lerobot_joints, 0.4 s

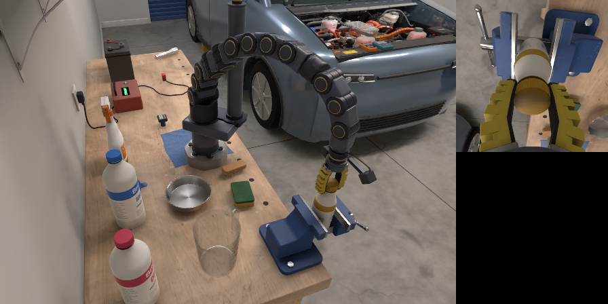R joints -54 17 -11 14 15 24 22, 190 472 214, 0 1 -100, 71 -71 -1, 33. Camera 820 480 765, -71 -33 -62, -43 90 1
{"j1.pos": -53.6, "j2.pos": 16.7, "j3.pos": -11.2, "j4.pos": 13.8, "j5.pos": 14.9, "j6.pos": 24.1, "j7.pos": 21.6, "grip.pos": 38}

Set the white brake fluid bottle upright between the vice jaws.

{"j1.pos": -53.6, "j2.pos": 16.8, "j3.pos": -11.3, "j4.pos": 13.9, "j5.pos": 14.9, "j6.pos": 24.0, "j7.pos": 21.6, "grip.pos": 83}
